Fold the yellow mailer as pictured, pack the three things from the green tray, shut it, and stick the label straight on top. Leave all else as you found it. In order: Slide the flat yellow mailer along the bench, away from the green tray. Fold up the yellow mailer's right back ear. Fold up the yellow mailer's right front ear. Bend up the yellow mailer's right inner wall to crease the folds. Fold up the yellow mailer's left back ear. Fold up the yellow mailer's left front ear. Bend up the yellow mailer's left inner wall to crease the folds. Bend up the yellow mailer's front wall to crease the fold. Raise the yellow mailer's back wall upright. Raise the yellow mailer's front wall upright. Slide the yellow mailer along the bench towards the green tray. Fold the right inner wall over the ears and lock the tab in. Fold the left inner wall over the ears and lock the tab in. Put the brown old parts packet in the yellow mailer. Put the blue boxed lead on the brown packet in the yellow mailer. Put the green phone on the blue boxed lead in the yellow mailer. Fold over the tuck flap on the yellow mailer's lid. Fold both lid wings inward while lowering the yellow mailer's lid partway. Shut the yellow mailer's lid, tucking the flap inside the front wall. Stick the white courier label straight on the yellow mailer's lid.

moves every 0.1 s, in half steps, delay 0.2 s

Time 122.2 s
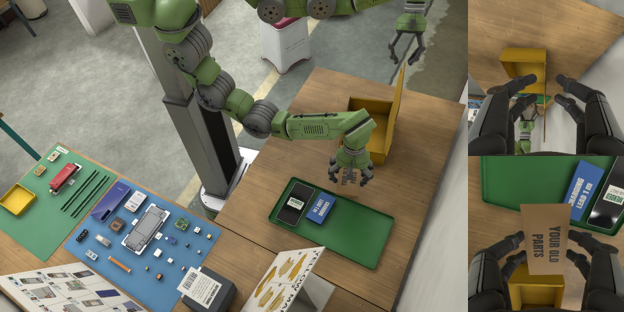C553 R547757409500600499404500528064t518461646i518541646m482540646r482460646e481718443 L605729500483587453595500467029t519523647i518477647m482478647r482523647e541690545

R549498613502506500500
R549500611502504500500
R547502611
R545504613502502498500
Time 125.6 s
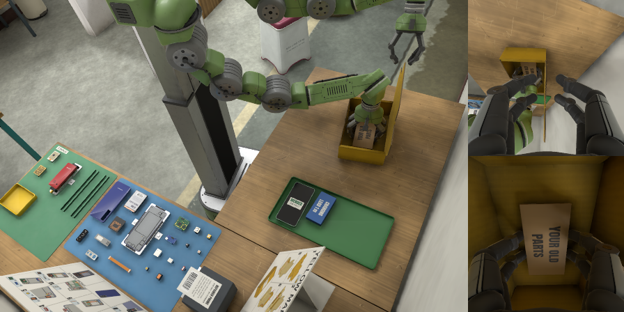C553 R572779464500600500406500533066t518459647i518542646m482541646r482459646e494716466 L605729501483586453595500467029t519523647i518477647m482478647r482523647e541690545

Rt500495500i500506500m500506500r500495500
Rt500495500r500494501
Rt500497500i500506501m500506501r500494501
Ri500505501m500505501r500494501
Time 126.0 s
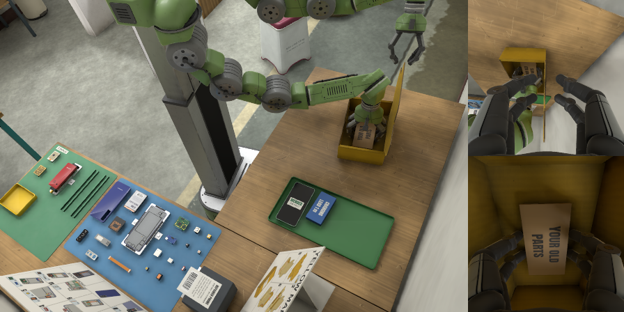C553 R572779464500600500406500533073t518455647i518544646m482544646r482457646e494716466 L605729501483586453595500467029t519523647i518477647m482478647r482523647e541690545

R494498498
R494466498i500503500r500496500
R496428498i500499500m500499500
R496408496i500497500m500497500r500501500
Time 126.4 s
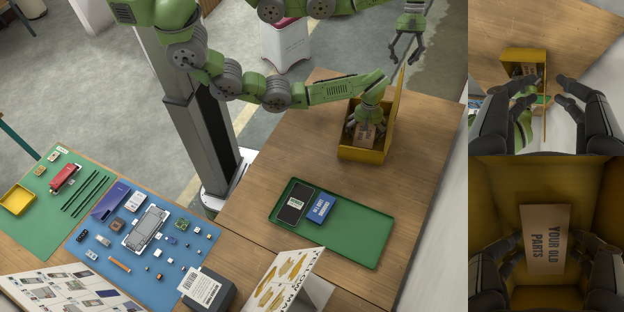C553 R571778464500600500406500533080t518453647i518549647m482549647r482452647e494716466 L605729501483586453595500467029t519523647i518477647m482478647r482523647e541690545

R489412485r500503500
R473436448
R456462409
R445478388
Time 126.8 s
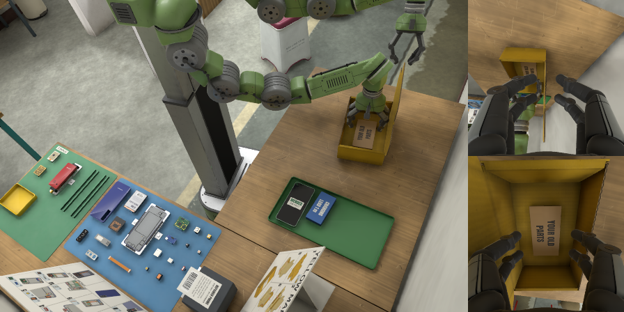C553 R570760461500600500406501533078t518454647i518547647m482547647r482452647e494712466 L605729501483586453595500467029t519523647i518477647m482478647r482523647e541690545

R443484382500502502500
R441490384500506502500
R441492386500510500500
R437496390500514500500
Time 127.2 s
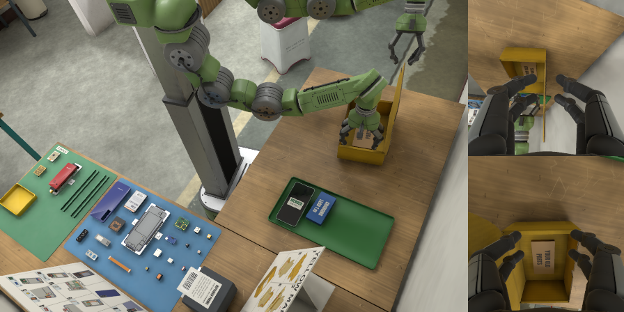C553 R557756434500600500406500535077t518453647i518547647m482547647r482453647e485714454 L605729500483587453595500467029t519523647i518477647m482478647r482523647e541690545

R431498393498518502500
R424500399498518502500
R418504405500518500500
R414508408500518500500e458504471 Le504500498
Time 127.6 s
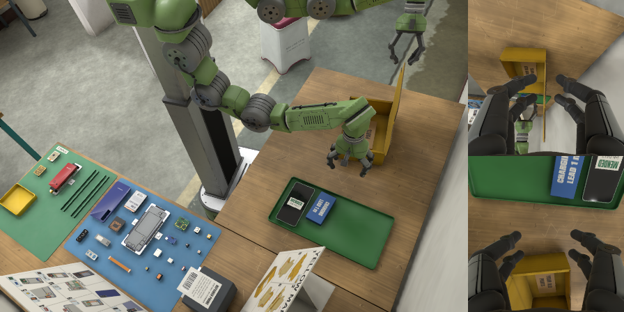C553 R543756410500600500411500546077t518453647i518547647m482547647r482453647e477716445 L605729500483586453595500467029t519523647i518477647m482478647r482523647e541690545

R415518414498518502500
R436554440498514502500
R460584465498508500500
R481558485
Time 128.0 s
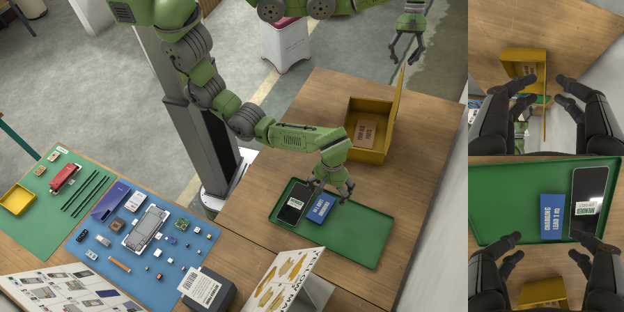C553 R525762392500600501418499557077t518453647i518547647m482547647r482453647e468719440 L605729500484587453595500467029t519523647i518477647m482478647r482523647e541690545

R494520496
R500500502
hold
hold
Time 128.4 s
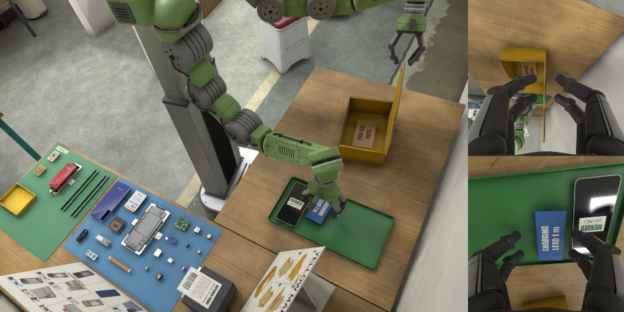C553 R523770390500600500419500558077t518453647i518547647m482547647r482453647e466723440 L605729500483587453595500467029t519523647i518477647m482478647r482523647e541690545

hold
hold
R500500504
hold
hold
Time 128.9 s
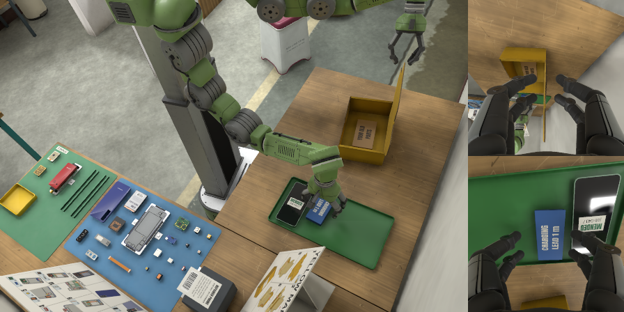C553 R523770390500600500419500558077t518453647i518547647m482547647r482453647e466723441 L605729500484587453595500467029t519523647i518477647m482478647r482523647e541690545

hold
R498516502
R498534502
R500534500
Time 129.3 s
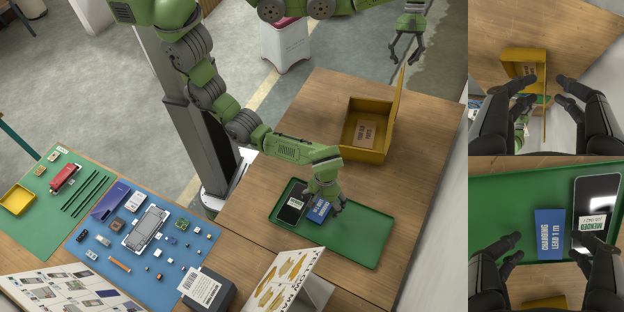C553 R524770391500600500419500558077t518453647i518547647m482547647r482453647e466724441 L605729500484587453595500467029t519523647i518477647m482478647r482523647e541690545

R502526498
R502522500
R500518500500500500500
R498510502
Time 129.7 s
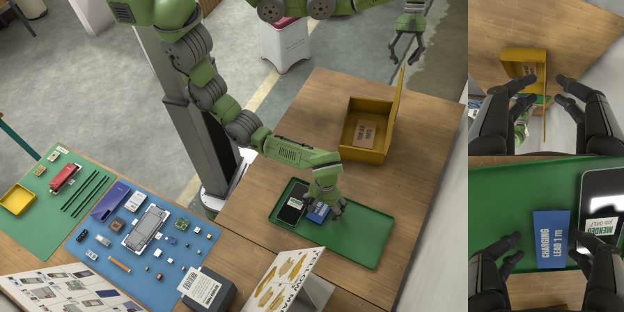C553 R524777390500600500419500558077t518453647i518547647m482547647r482453647e466725441 L605729500484587453595500467029t519523647i518477647m482478647r482523647e541690545

Rm500499500
Ri500499500
hold
Rt500502500i500497500m500497500r500503500
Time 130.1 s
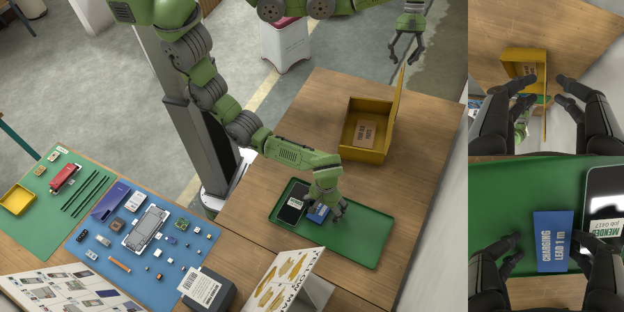C553 R524779390500600500419500558077t518453647i518547647m482547647r482453647e466725441 L605729501484586453595500467029t519523647i518477647m482478647r482523647e541690545

Rt500507500i500492500m500492500r500508500
Rt500511500i500488500m500488500r500512500
Rt500512500i500488500m500488500r500512500
Rt500512500i500488500m500488500r500512500
Rt500506500i500488500m500488500r500512500
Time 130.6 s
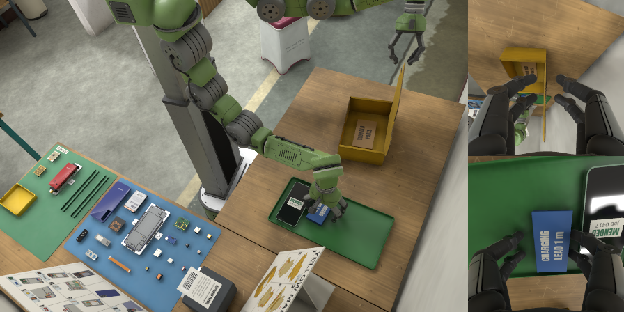C553 R524779390500600500419500558067t518460647i518543647m482543647r482458646e466725441 L605729500484587453595500467029t519523647i518477647m482478647r482523647e541690545

Rt500501500i500489500m500489500r500506500
Rt500505499i500494499m500495499
R498508500t500510498i500489498m500489498r500509498
Rt500514496i500484496m500484496r500515496
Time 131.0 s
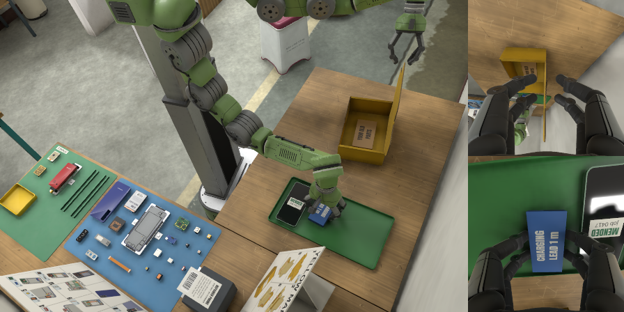C553 R524779390500600500419500558052t518467647i518535647m482535647r482467647e467725441 L605729501484586453595500467029t519523647i518477647m482478647r482523647e541690545

Rr500514497
Rt500512497i500483497
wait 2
R498484502
R498460502
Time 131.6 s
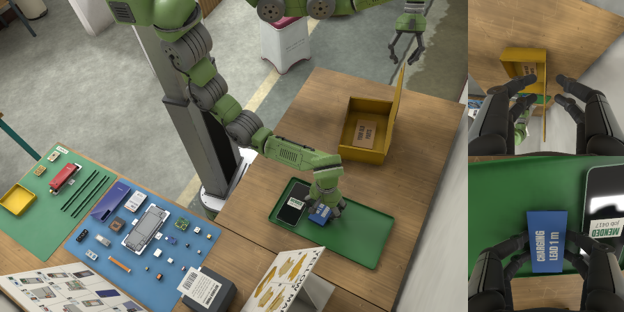C553 R524779390499600500419499558050t518469646i518535646m482535646r482468646e467725441 L605729500484586453595500467029t519523647i518477647m482478647r482523647e541690545

R506432506
R513420519500498500500
R535428544500492500500
R556448566500488500500
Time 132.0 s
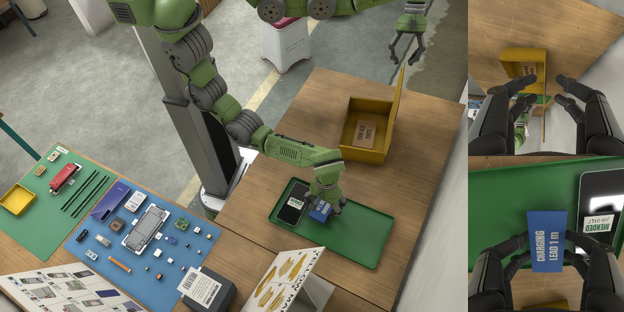C553 R525771391500600500419500558049t518469646i518535646m482534646r482468646e467723441 L606729500483587453595500467029t519523647i518477647m482478647r482523647e541690545

R569462579500484500500
R571470583502484500500
R566478588502484500500
R562484590500484500500
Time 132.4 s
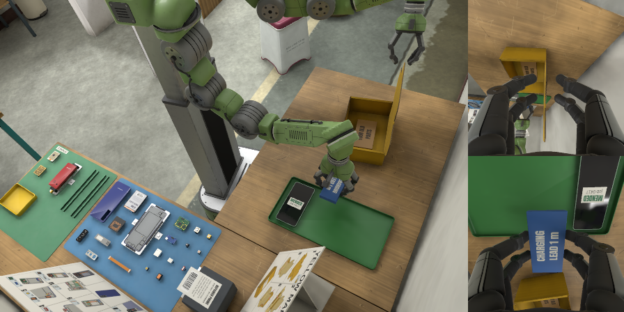C553 R536759403500600499414500551049t518469646i518535646m482534646r482468646e473717444 L605729500484587453595500467029t519523647i518477647m482478647r482523647e541690545

R558490596500484500500
R554494600502486498500
R548500601502490498500
R546502601500492498500
